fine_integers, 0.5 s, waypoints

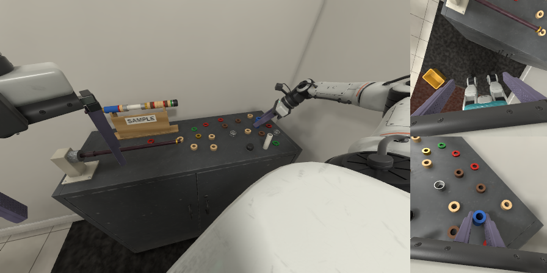R 378 -687 25, 55 17 -82, 29 -96 -1, 28. L 373 4 249, 0 0 -100, 0 -100 0, 128. Head -44 40. Camera 131 -59 455, 54 -53 -65, -70 -72 0
37792,-68697,2546,-28786,-4273,-9044,2775,37255,378,24886,31404,27,-6,12800,-7724,7065

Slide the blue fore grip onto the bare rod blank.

38456,-63721,6546,-28066,1008,-6591,1777,37248,414,24971,31404,6,-6,12800,-7710,7059
